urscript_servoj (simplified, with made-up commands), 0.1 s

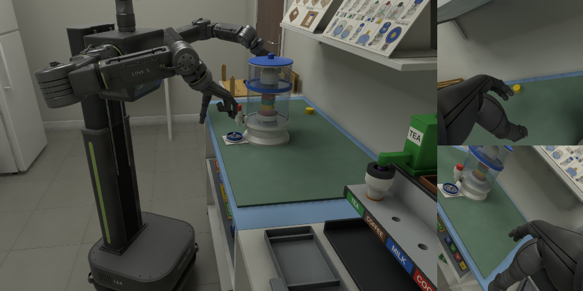R joints 97 71 -86 107 103 -63 -12, 501 -261 269, 0 0 -100, 67 74 0, 81, tips 13 -7 104, 20 86 105, 5 86 105, -9 34 55, -18 33 50. L joints -41 97 43 115 57 -69 100, 510 427 243, 29 -20 -93, -58 -82 0, 56, tips 12 -5 105, 20 -74 106, 5 -74 105, -8 -34 55, -18 -33 50. Torso joints 717. Base. Camera 814 -1079 603, -32 84 -43, 94 35 -1
right: servoj([1.6928, 1.2402, -1.4970, 1.8734, 1.7969, -1.1016, -0.2107])
right: rq_move(0)
right: set_thumb([0.013, -0.007, 0.104])
right: set_index([0.020, 0.086, 0.105])
right: set_middle([0.005, 0.086, 0.105])
right: set_ring([-0.009, 0.034, 0.055])
right: set_little([-0.018, 0.033, 0.050])
left: servoj([-0.7180, 1.6984, 0.7442, 2.0153, 1.0016, -1.2107, 1.7429])
left: rq_move(78)
left: set_thumb([0.012, -0.005, 0.105])
left: set_index([0.020, -0.074, 0.106])
left: set_middle([0.005, -0.074, 0.105])
left: set_ring([-0.008, -0.034, 0.055])
left: set_little([-0.018, -0.033, 0.050])
set_torso([0.717])
set_base([0.000, 0.000, 0.0000])

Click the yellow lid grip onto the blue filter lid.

right: servoj([1.6560, 1.2469, -1.4876, 1.8803, 1.7812, -1.0811, -0.2165])
right: rq_move(1)
right: set_thumb([0.013, -0.008, 0.105])
right: set_index([0.020, 0.085, 0.105])
right: set_little([-0.017, 0.033, 0.049])
left: servoj([-0.7588, 1.6934, 0.7527, 2.0183, 0.9742, -1.1908, 1.7610])
left: rq_move(79)
left: set_thumb([0.013, -0.005, 0.104])
left: set_index([0.020, -0.074, 0.105])
left: set_ring([-0.008, -0.034, 0.056])
left: set_little([-0.018, -0.033, 0.049])
set_torso([0.695])
